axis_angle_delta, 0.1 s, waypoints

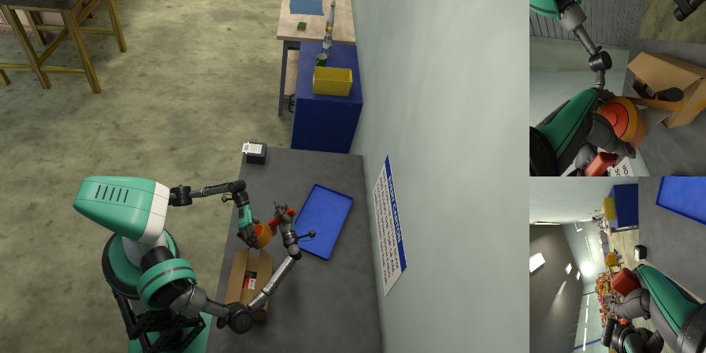R 566 -71 1190, -18 83 52, 69 48 -54, 0, tips 16 33 125, 20 35 75, 5 33 74, -8 28 72, -23 27 71. L 447 -94 1074, 44 -52 -73, 75 66 -2, 96, tips 15 8 124, 21 -110 122, 4 -109 125, -13 -106 122, -28 -100 104. Base. Camera 2 -822 2457, 36 54 -76, 86 -52 3

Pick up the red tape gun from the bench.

right position: 0.0 0.0 0.0; rotation: -0.31 0.95 0.00 1.1; thumb: 0.2 2.6 -0.7; index: 0.0 0.0 -0.5; middle: 0.0 0.0 -0.4; ring: 0.0 0.1 -0.6; little: -0.2 -0.3 -1.0
left position: 0.0 0.0 0.0; rotation: 0.18 -0.97 -0.17 0.3; gripper: 9.5; thumb: 0.0 0.1 0.0; index: 0.0 -0.1 0.0; middle: 0.0 -0.1 0.0; ring: 0.0 -0.1 0.0; little: 0.0 -0.1 0.0
base: 0.0 0.0 0.0
